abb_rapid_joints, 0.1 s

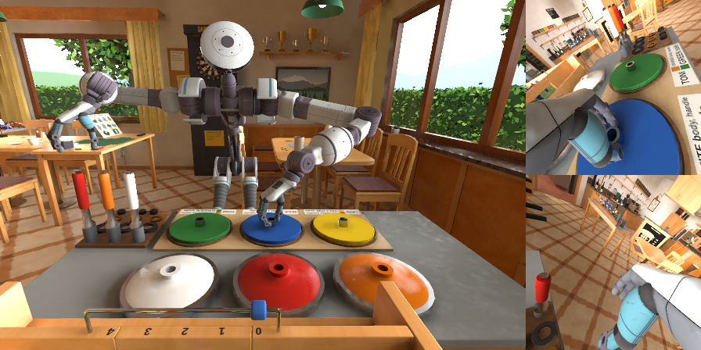R joints 99 101 -63 136 -119 92 -91, 490 -544 325, 0 0 -100, 58 -82 0, 84, tips 21 6 153, 30 110 154, 6 110 154. L joints 96 70 -92 124 67 -37 3, 566 200 54, 0 -1 -100, -57 82 -1, 32, tips 23 -30 153, 31 -84 155, 6 -82 154. Torso joints 406. Base. Camera 1447 151 505, -96 2 -29, 1 100 1
T_ROB_R: MoveAbsJ [99.5,101.3,-62.8,135.6,-119.2,92.1,-91.3], vmax, fine, tool0;
T_ROB_R: g_MoveTo 83.6;
T_ROB_R: Set_thumb [21.4,5.9,153.1];
T_ROB_R: Set_index [29.8,110.0,154.3];
T_ROB_R: Set_middle [5.9,109.9,154.4];
T_ROB_L: MoveAbsJ [95.9,69.6,-92.4,123.9,67.3,-37.1,3.4], vmax, fine, tool0;
T_ROB_L: g_MoveTo 32.3;
T_ROB_L: Set_thumb [22.9,-30.2,153.1];
T_ROB_L: Set_index [31.3,-84.0,154.9];
T_ROB_L: Set_middle [5.8,-81.8,153.5];
Set_torso [406.1];
Set_base [0.0,0.0,0.0];

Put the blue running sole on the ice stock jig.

T_ROB_R: g_MoveTo 83.4;
T_ROB_R: Set_thumb [21.6,6.0,153.7];
T_ROB_R: Set_index [29.8,110.1,154.1];
T_ROB_R: Set_middle [5.9,110.1,154.5];
T_ROB_L: MoveAbsJ [96.0,69.6,-92.3,123.9,67.4,-37.2,3.3], vmax, fine, tool0;
T_ROB_L: g_MoveTo 43.2;
T_ROB_L: Set_thumb [22.9,-24.2,153.2];
T_ROB_L: Set_index [30.3,-91.0,154.9];
T_ROB_L: Set_middle [5.8,-89.9,153.5];
Set_base [0.1,0.1,0.0];
